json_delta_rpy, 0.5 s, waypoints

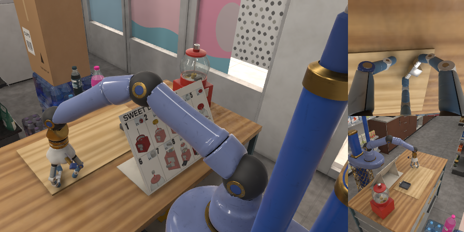R 613 227 25, 3 5 -100, 54 84 6, 59, tips 0 -33 146, 35 18 147, -35 19 147. Base. Camera -110 483 766, 54 -63 -56, -73 -68 5

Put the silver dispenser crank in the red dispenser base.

{"arm": {"position": {"x": -0.1, "y": -0.1, "z": -0.3}, "rotation": {"roll": -0.3, "pitch": 0.4, "yaw": 0.0}, "grip": 0.25, "thumb": {"thumb_x": 0.0, "thumb_y": 6.1, "thumb_z": -3.0}, "index": {"index_x": -16.6, "index_y": -8.2, "index_z": -5.2}, "middle": {"middle_x": 16.6, "middle_y": -8.1, "middle_z": -5.2}}, "base": {"forward": -0.1, "left": 0.3, "turn_left": 0.0}}
